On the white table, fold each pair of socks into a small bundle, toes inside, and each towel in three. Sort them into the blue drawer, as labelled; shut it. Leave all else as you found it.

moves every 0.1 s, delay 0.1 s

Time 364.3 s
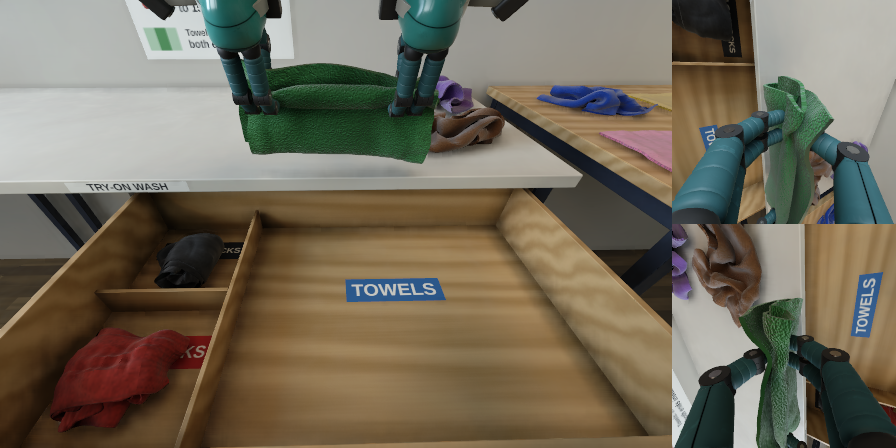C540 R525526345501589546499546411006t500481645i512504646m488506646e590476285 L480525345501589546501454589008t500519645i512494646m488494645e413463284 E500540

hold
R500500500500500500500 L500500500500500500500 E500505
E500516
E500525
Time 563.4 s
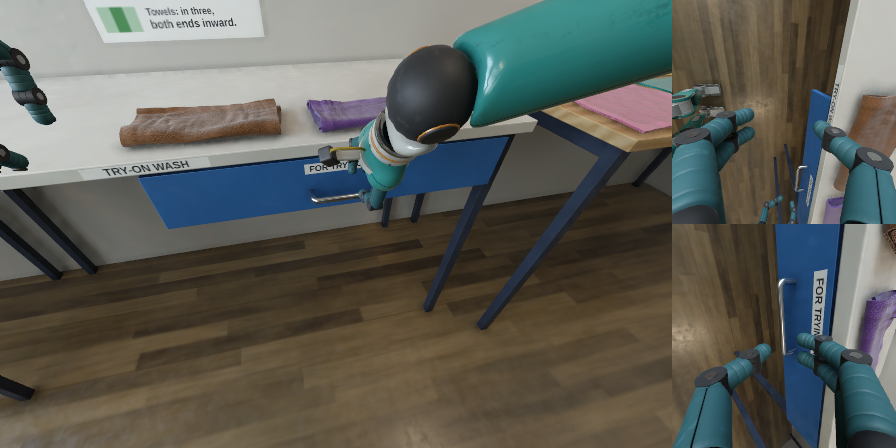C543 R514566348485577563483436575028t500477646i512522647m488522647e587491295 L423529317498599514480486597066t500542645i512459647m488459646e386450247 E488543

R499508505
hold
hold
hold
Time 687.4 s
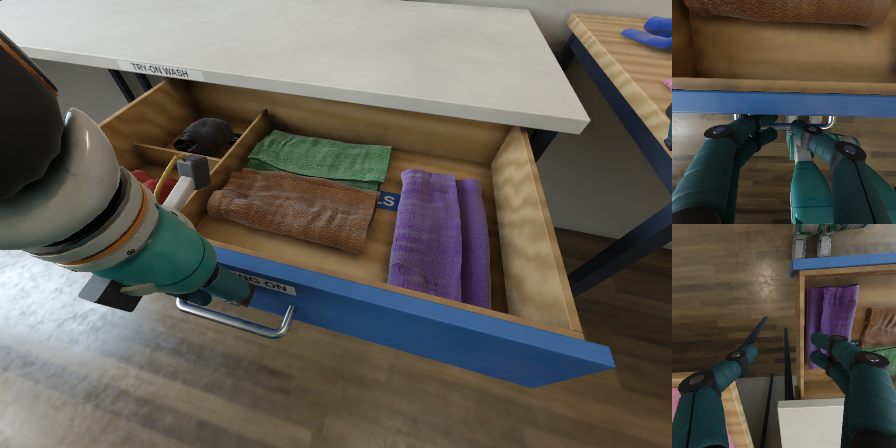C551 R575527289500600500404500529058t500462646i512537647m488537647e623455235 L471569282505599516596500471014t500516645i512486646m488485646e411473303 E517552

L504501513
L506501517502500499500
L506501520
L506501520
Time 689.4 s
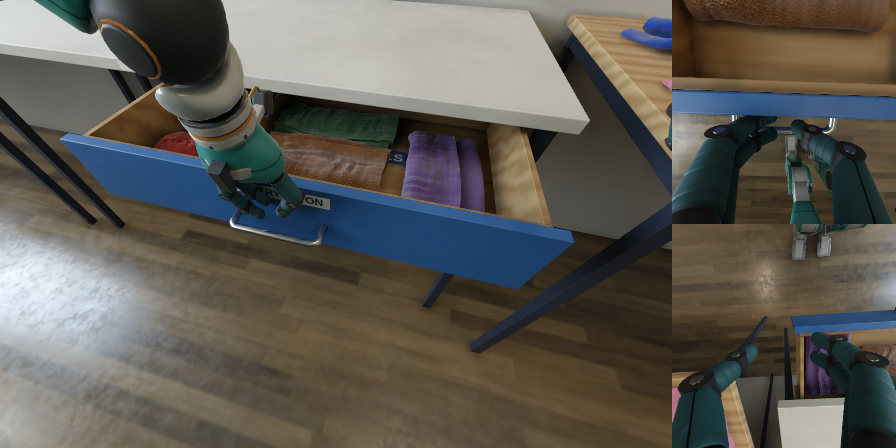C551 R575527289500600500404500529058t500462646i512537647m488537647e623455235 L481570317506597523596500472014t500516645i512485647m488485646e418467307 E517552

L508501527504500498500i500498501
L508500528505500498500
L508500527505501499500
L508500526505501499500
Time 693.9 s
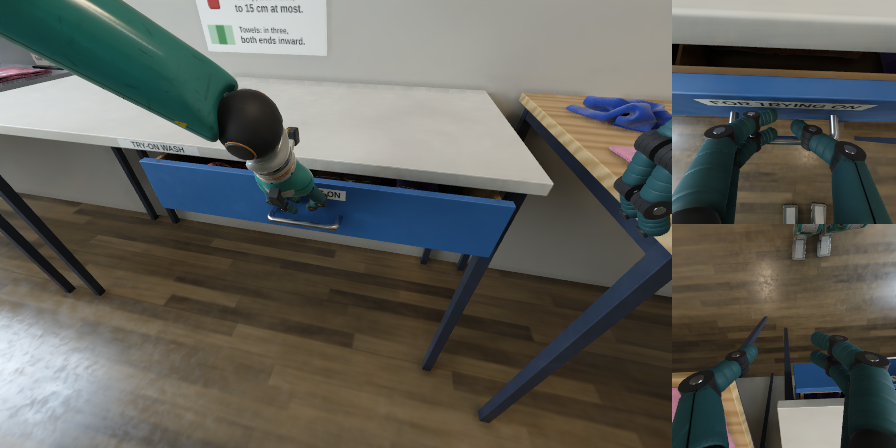C540 R572531290500600500403500524058t500462646i512537647m488537647e623459238 L487576355513584553597500477014t500516645i512485647m488485646e425481301 E514540

Le506496502
L504498507
L504498507
L504498507
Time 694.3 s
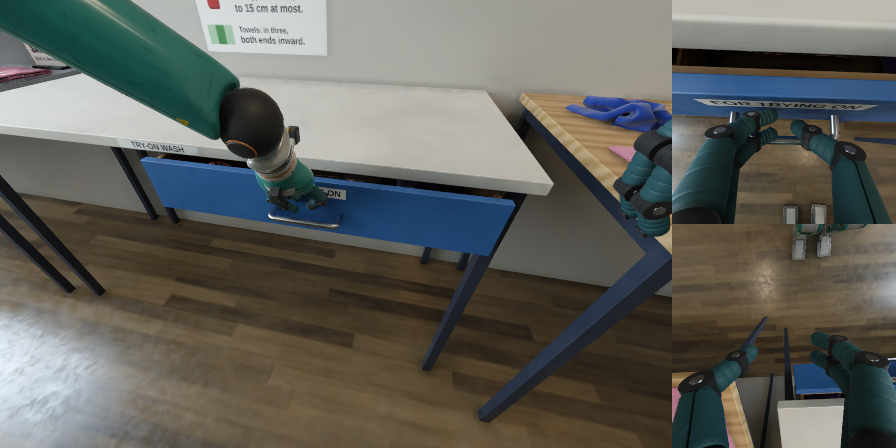C540 R572531290500600500403500524058t500462646i512537647m488537647e623459239 L487576356513584553597500477014t500516645i512485647m488485646e426480302 E514540

L504498507
L504498507
L504498508i500503499
L504498508
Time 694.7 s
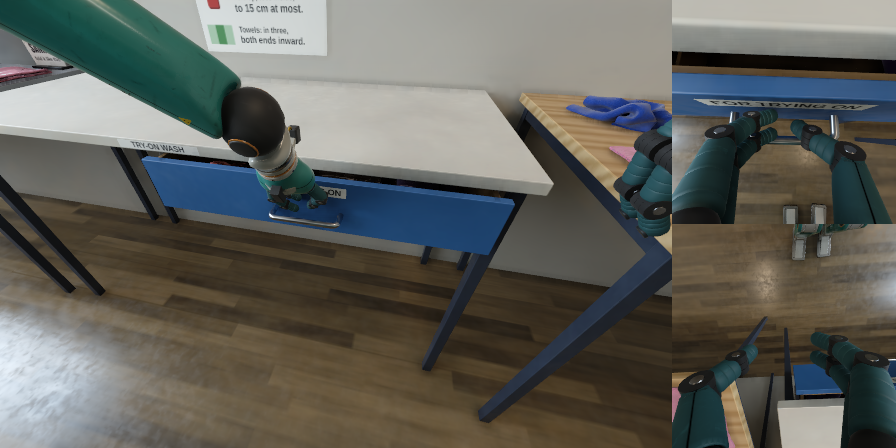C540 R572531290500600500403500524058t500462646i512537647m488537647e623459239 L487576357513584553597500477014t500516645i512485647m488485646e427480302 E514540

L504498507
L504498507
L504498507
L504498507
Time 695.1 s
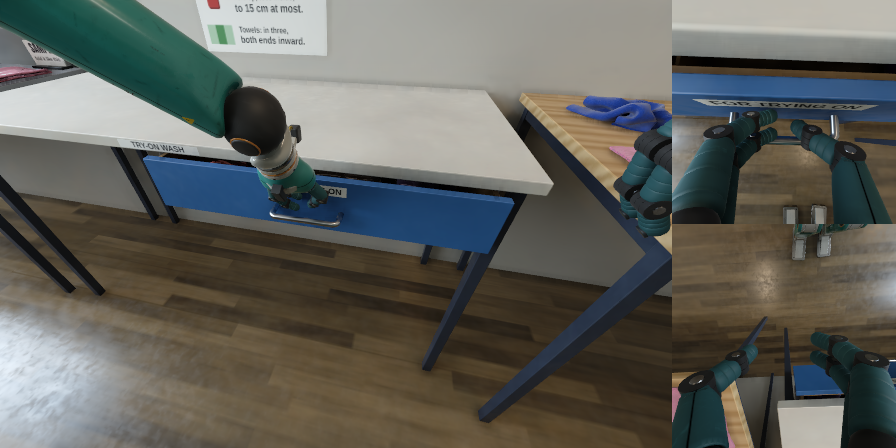C540 R572531290500600500403500524058t500462646i512537647m488537647e623459239 L487576358513584553597500477014t500516645i512485646m488485646e427480302 E514540

L504498507
L504498508
hold
L504498507
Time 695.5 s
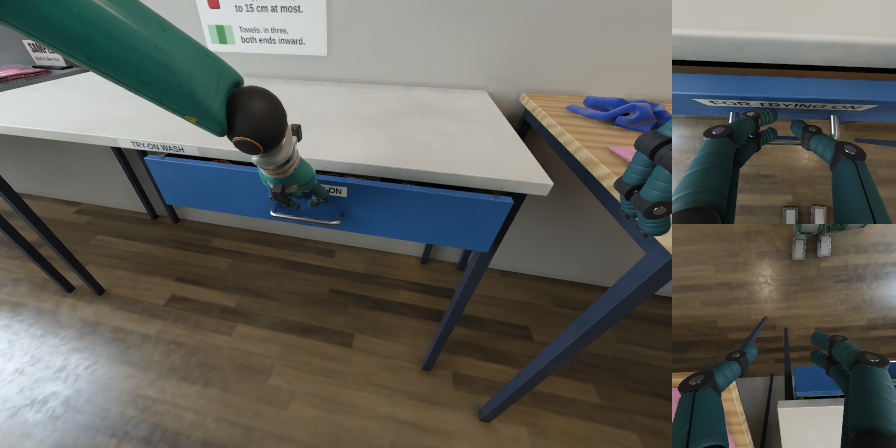C540 R572531290500600500403500524058t500462646i512537647m488537647e623459238 L488576359513584553597500477014t500516645i512485646m488485646e428480302 E514540

L504498507
L504498507
L504497507
L504497507
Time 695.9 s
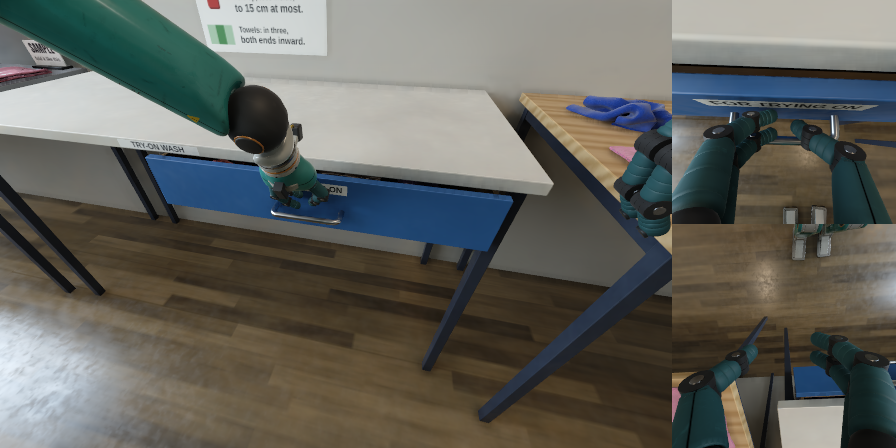C540 R572531290500600500403500524058t500462646i512537647m488537647e623459238 L488576359513584553597500477014t500516645i512485646m488485646e428480302 E514540

L504498508i500504500
hold
L504498507
L504498507
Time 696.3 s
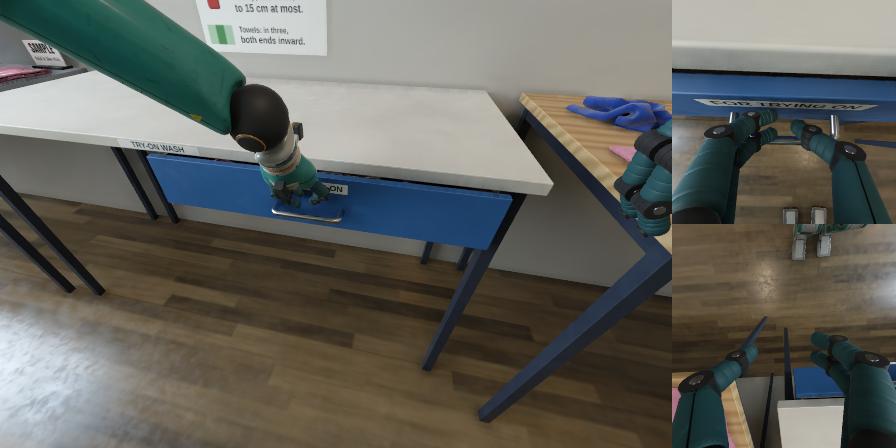C540 R572531290500600500403500524058t500462646i512537647m488537647e623459238 L488576360513584553597500477014t500516645i512485647m488485646e429480302 E514540

L504498507
L504498507i500503500
L504498507
L504498507
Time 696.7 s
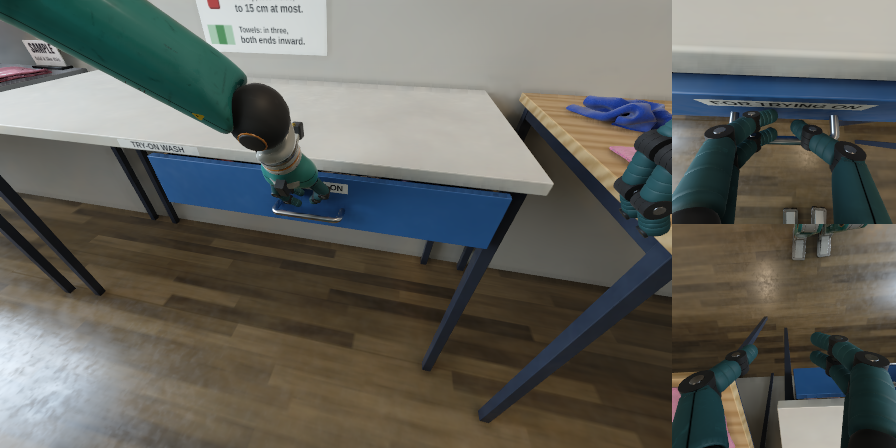C540 R572531290500600500403500524058t500462646i512537647m488537647e623459239 L488576361513584553597500477014t500516645i512485647m488485646e429480302 E514540

L504498507
L504498507
L504498507i500504499
L504498507
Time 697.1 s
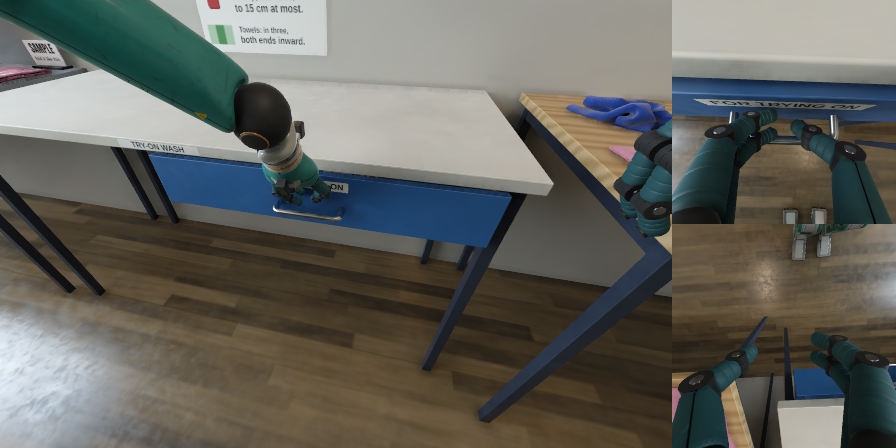C540 R572531290500600500403500524058t500462646i512537647m488537647e623459239 L488576362513584553597500477014t500516645i512485647m488485646e430480302 E514540

L504498507
L504498507
L504498507
L504498507
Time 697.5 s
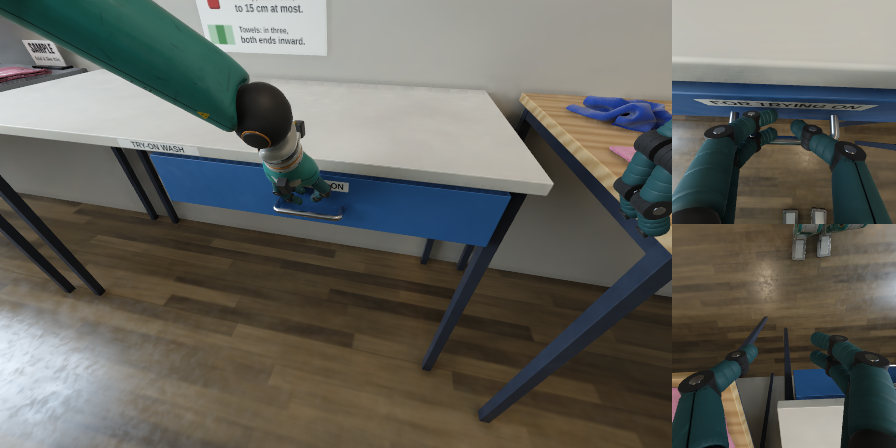C540 R572531290500600500403500524058t500462646i512537647m488537647e623459239 L488576363513584553597500477014t500516645i512485647m488485646e430480302 E514540

L504498507
L505498507
L505498507
L505498507
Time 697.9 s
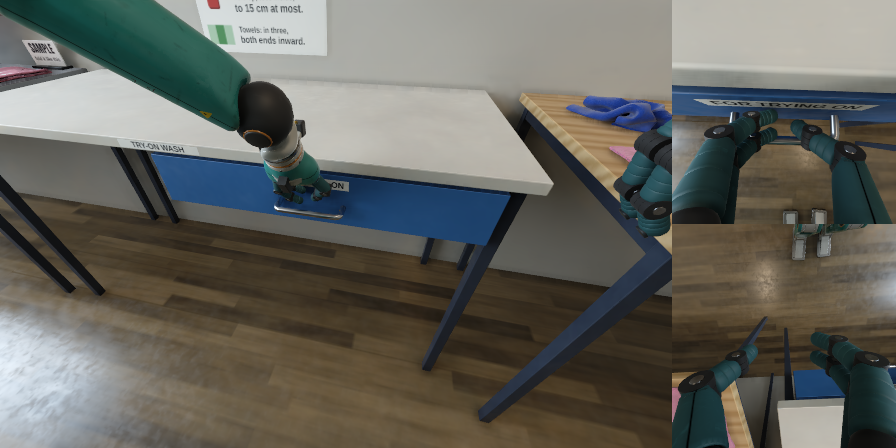C540 R572531290500600500403500524058t500462646i512537647m488537647e623459238 L489576364512584553597500477014t500516645i512485647m488485646e431481302 E514540

L504498507
L504498507
L504498507
hold
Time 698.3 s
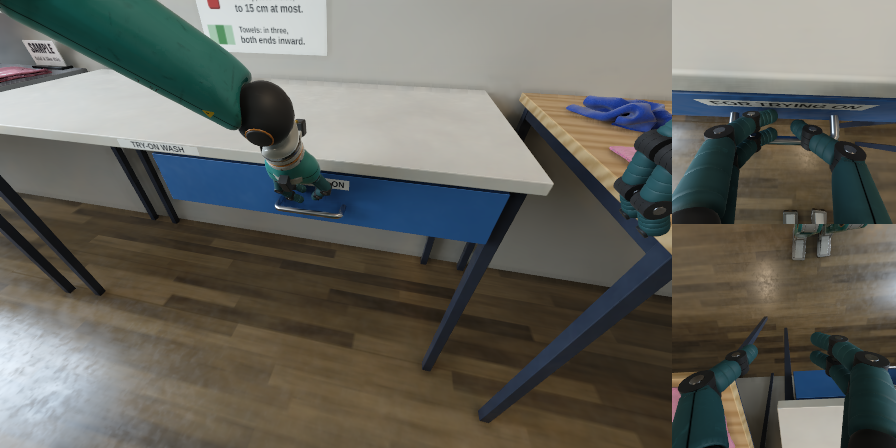C540 R572531290500600500403500524058t500462646i512537647m488537647e623459239 L489576365513584553597500477014t500516645i512485646m488485646e431481302 E514540

L505498507
L505498508
hold
L501501501500500500500i500503500
hold
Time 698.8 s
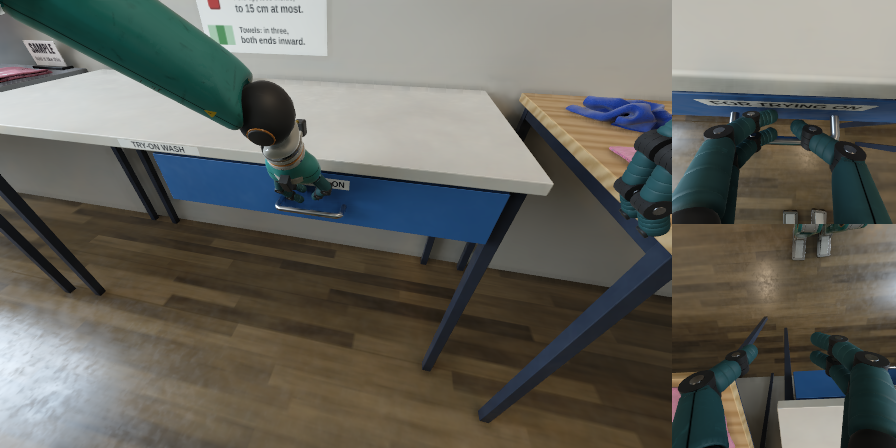C540 R572531290500600500403500524058t500462646i512537647m488537647e623459239 L489576364512584553597500478014t500516645i512485647m488485646e431481302 E514540

hold
hold
Li500501500
hold
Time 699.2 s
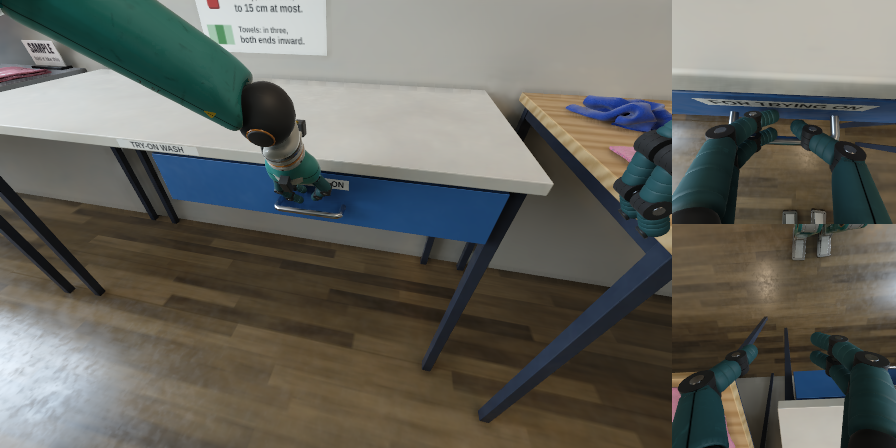C540 R572531290500600500403500524058t500462646i512537647m488537647e623459238 L489576364512584553597500478013t500516645i512487646m488485646e431481302 E514540

Rt500499500i500501500 Lt500501500i500499500m500499500
Rt500491500i500509500m500509500 L500496500499501500500t500509500i500490500m500491500
Rt500483500i500517500m500517500 L500490497t500517500i500478500m500482500
Rt500478500i500524500m500525500 L499488493498500501500t500524500i500473500m500476500
Rt500472500i500527500m500525500 L498491489496500501500t500527500i500468499m500472500
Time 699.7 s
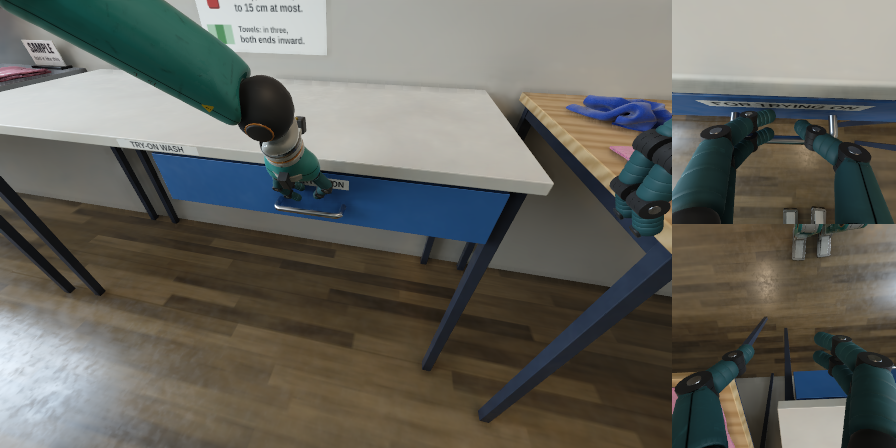C540 R572531290500600500403500524080t500451646i512548647m488548647e623459238 L489574363512585552597500477036t500527646i512474646m488475647e430478302 E514540

Rt500478500i500522499m500519500 L497493489495501501500t500528500i500472500m500471500
Rt500487499m500512499 L498494489496501501500t500528500i500476500m500471500
Rt500495499m500507499 L498493489496500501500t500529499i500474500m500476500
L497493489495500501500t500519499
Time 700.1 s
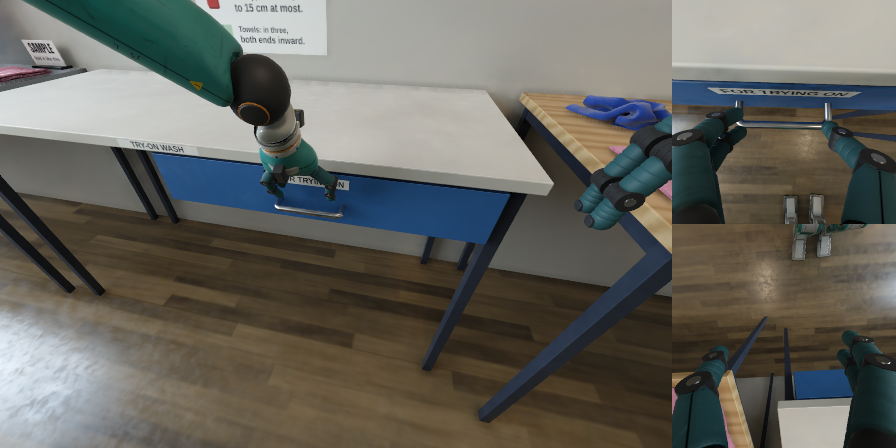C540 R572531290500600500403500524126t500426646i512573646m488571647e623459238 L488571358511588546597500476103t500560646i512441647m488441648e428474303 E514540

L497491488495501501500t500509499m500489499
L497491488495501501500t500503500
L496490488495500501500t500501500
L496489487495500501500
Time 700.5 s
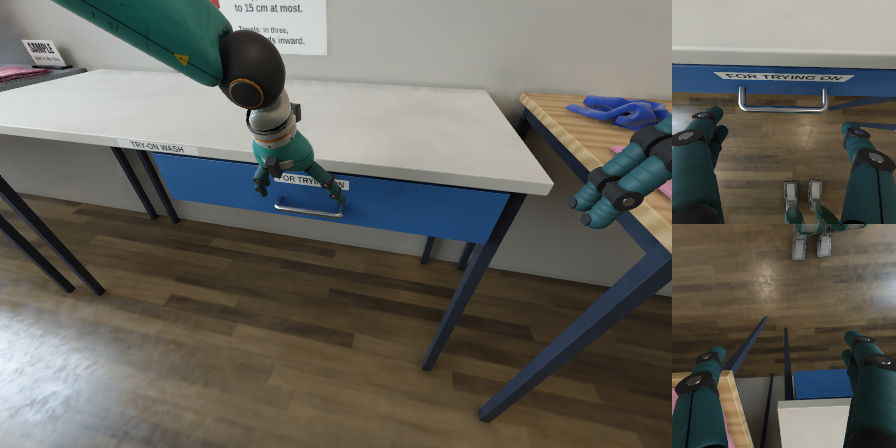C540 R572531290500600500403500524126t500425645i512574646m488574647e623459238 L486567352510592539597500476127t500575645i512426646m488426646e425470302 E514540

L495487487495500501500
L493487486495500502500
L492486486495500502500
L492485486495500501500
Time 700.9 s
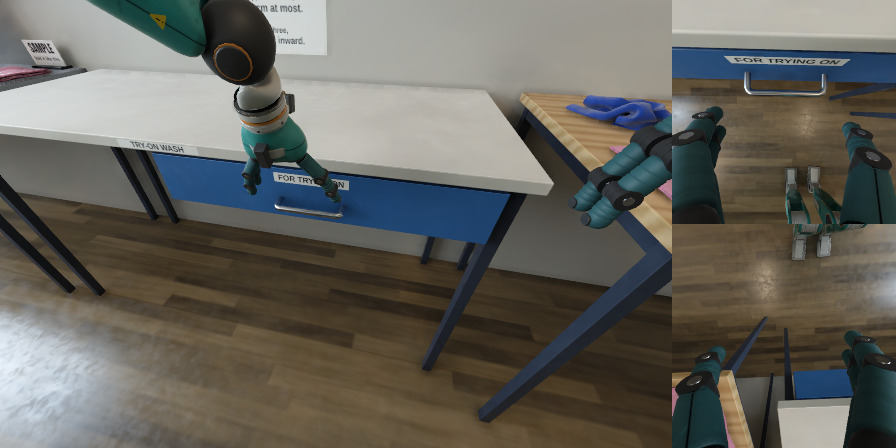C540 R572531290500600500403500524126t500425645i512574646m488574647e623459238 L484562347508594533597500475127t500575645i512426646m488426646e421464302 E514540

L491485487494500501500e491484497
L490484487494500502500
L490483487494500502500
L489484487494500501500
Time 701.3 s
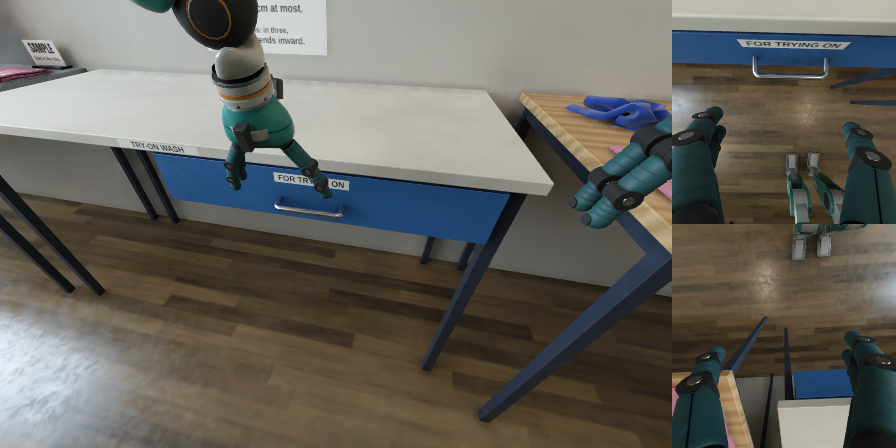C540 R572531290500600500403500524126t500425645i512574646m488574647e623459238 L479555341506597525597500475127t500575645i512426646m488426646e417458300 E514540

L489484488494500501500
L489485489495500502500
L489485490495500501500
L489485490496500501500
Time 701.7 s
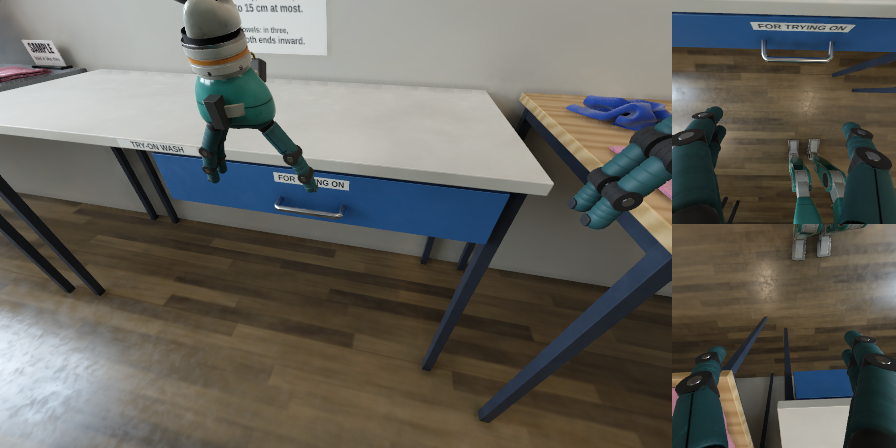C540 R572531290500600500403500524126t500425645i512574646m488574647e623459238 L475548335504598517597500475127t500575645i512426646m488426646e411453298 E514540

L488485491496500501500
L488486492496500501500
L488487493497500501500
L487488493497500501500
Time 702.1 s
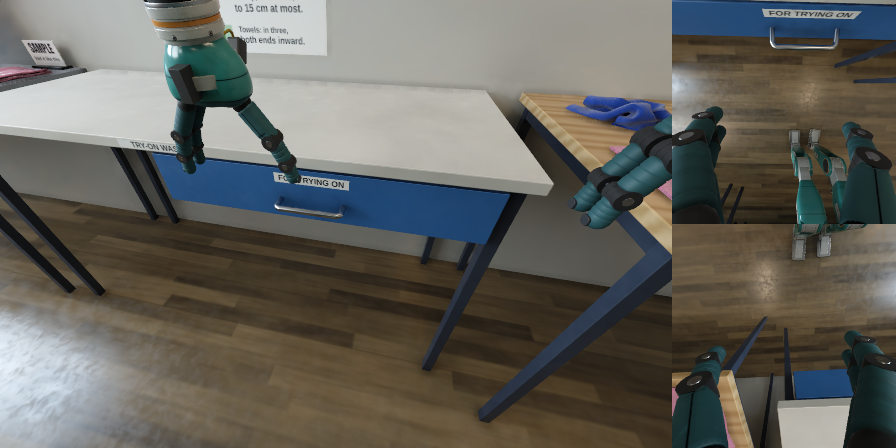C540 R572531290500600500403500524126t500425645i512574646m488574647e623459238 L469541331503599512597500475127t500575645i512426646m488426646e406449295 E514540

L487488494497500501500
L488489494497500501500
L488489495497500501500
L488490496497500501500
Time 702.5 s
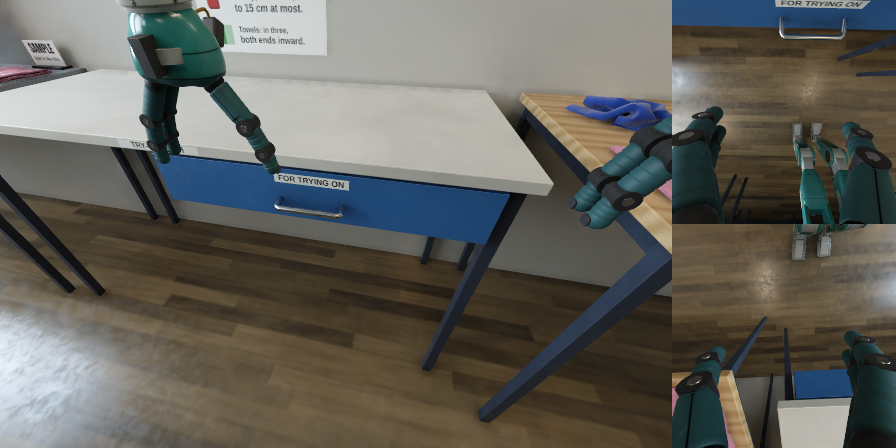C540 R572531290500600500403500524126t500425645i512574646m488574647e623459238 L464537329502600508597500475127t500575645i512426646m488426646e402447292 E514540

L489491497497500501500
L490491497
L490491497498499500500
L491492497498500500500
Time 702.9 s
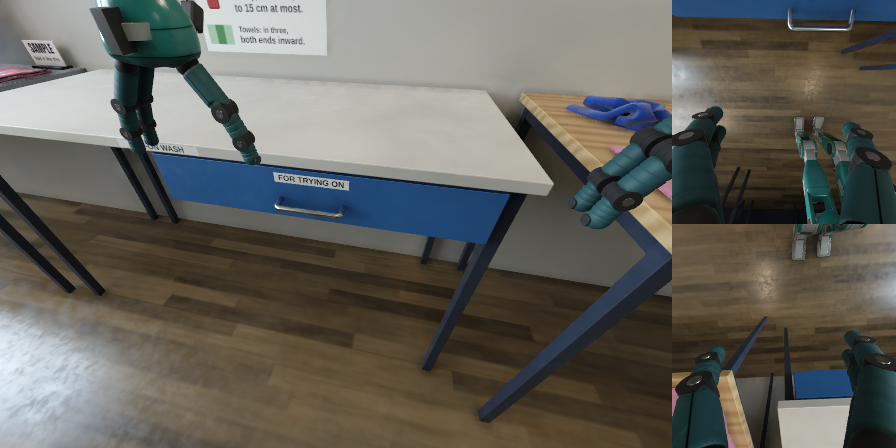C540 R572531290500600500403500524126t500425645i512574646m488574647e623459238 L459532327501600504597500476127t500575645i512426646m488426646e398445290 E514540

L490493498498500501500
L490493498498500501500
L493495499
L497498499499500500500
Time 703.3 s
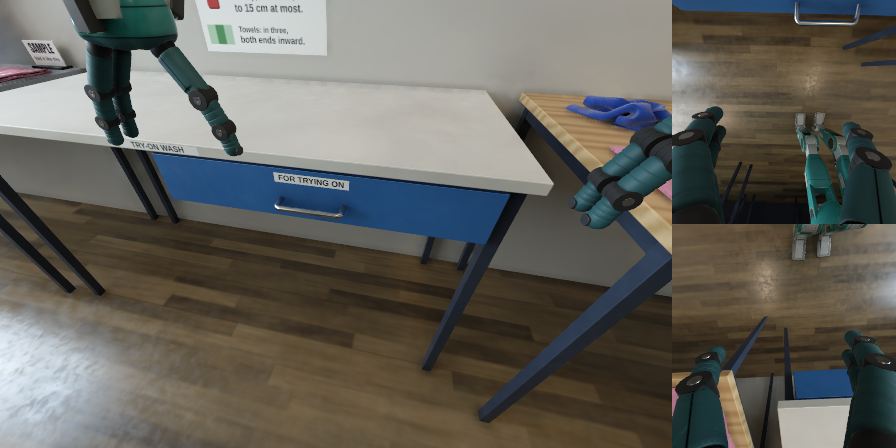C540 R572531290500600500403500524126t500425645i512574646m488574647e623459238 L455530326501600502597500476127t500575645i512426646m488426646e395444287 E514540

hold
L500500500
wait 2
R500499500
R500496500
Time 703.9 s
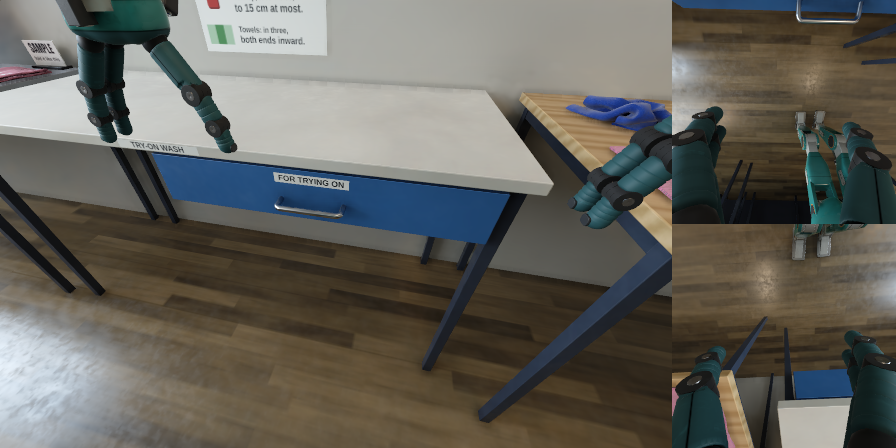C540 R572531290500600500403500524126t500425645i512574646m488574647e623459238 L455529326501600501597500475127t500575645i512426646m488426646e395444287 E514540

R500493501501500500500 L500501501
R500491501 L500501502
R500493500
hold
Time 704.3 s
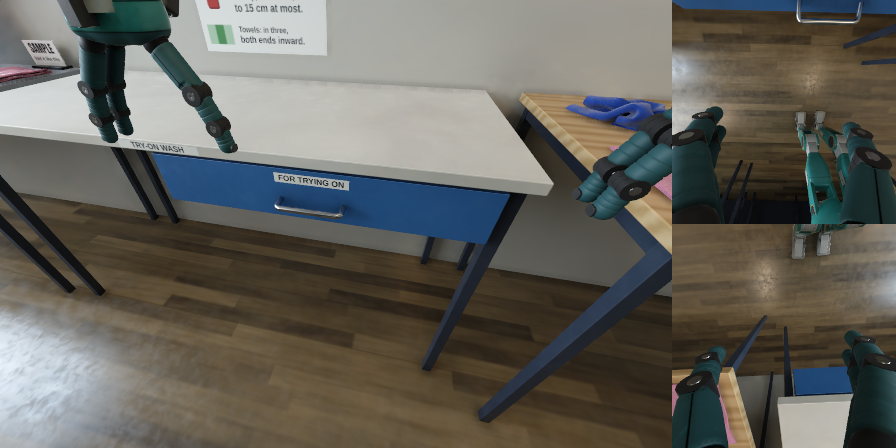C540 R572528291500600501403499524126t500425645i512574646m488574647e623457238 L455530326501600501597500475127t500575645i512426646m488426646e396444288 E514540

hold
hold
E509492
E529476
E550459
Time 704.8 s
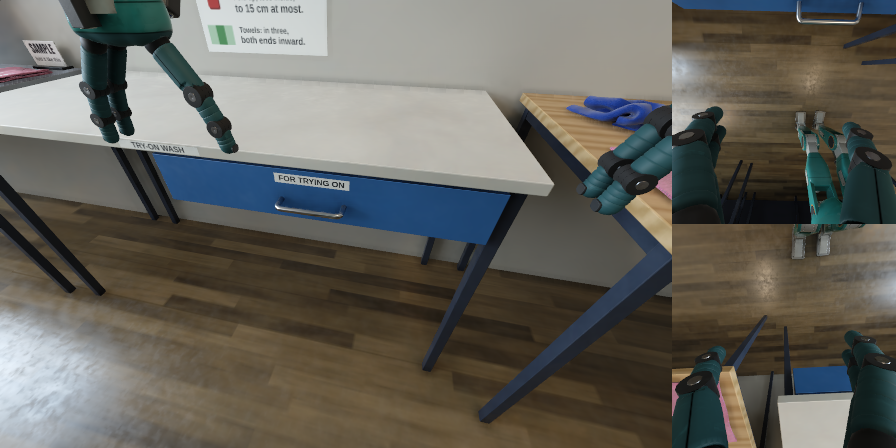C539 R573528289500600500403500526126t500425645i512574646m488574647e623458235 L456530327501600501596500474127t500575645i512426646m488426646e397444289 E515539

E557454
E544465
hold
hold
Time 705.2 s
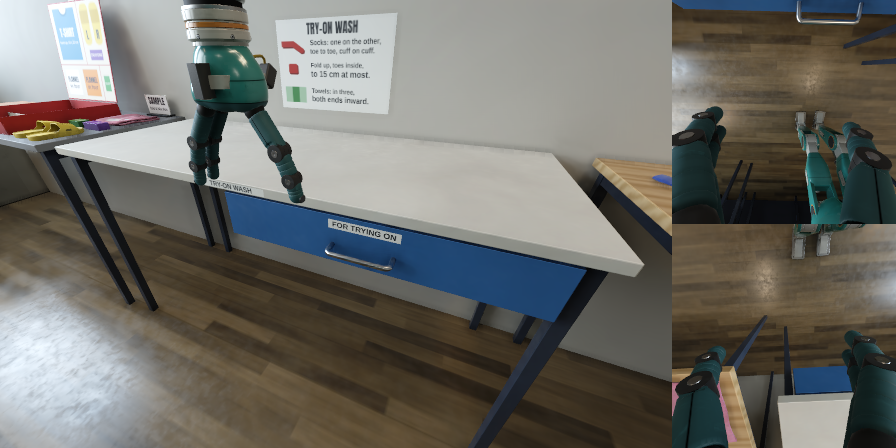C529 R584532272500600501411500545126t500425645i512574646m488574647e622461209 L478534333501600501589500454127t500575645i512426646m488426646e411448309 E527530

hold
hold
hold
hold
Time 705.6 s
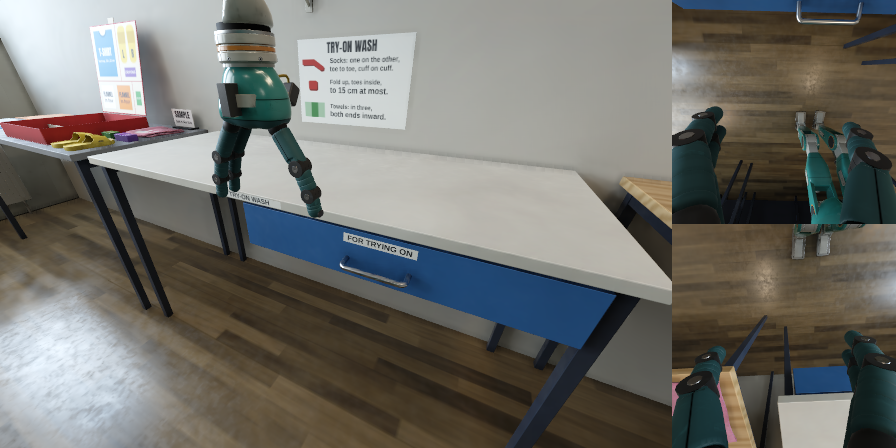C529 R585532270500600500412500547126t500425645i512574646m488574647e621462206 L480534334501600501588500452127t500575645i512426646m488426646e413448311 E529529

hold
hold
hold
hold
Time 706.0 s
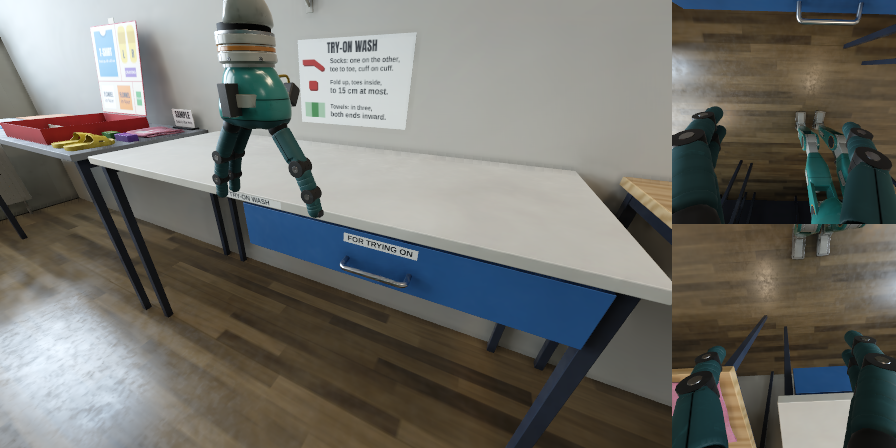C529 R585532270500600501412500547126t500425645i512574646m488574647e621462206 L480534334501600501588500452127t500575645i512426646m488426646e413448311 E529529

hold
hold
hold
hold
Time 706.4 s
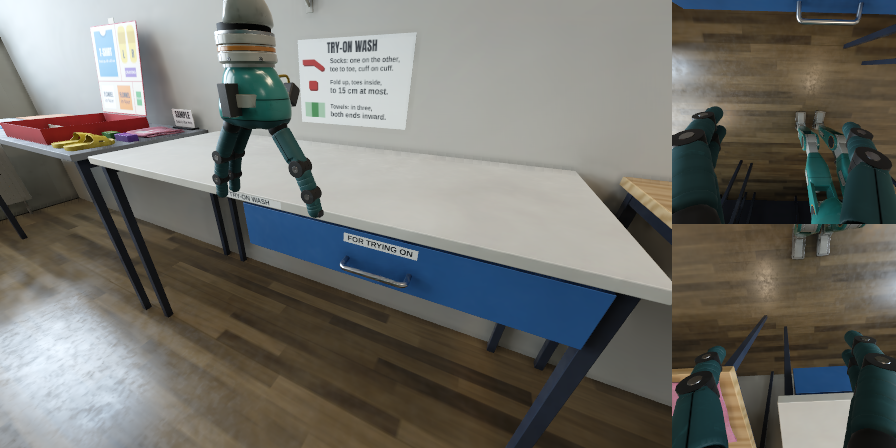C529 R585532270500600501412500547126t500425645i512574646m488574647e621462206 L480534334501600501588500452127t500575645i512426646m488426646e413448311 E529529

done
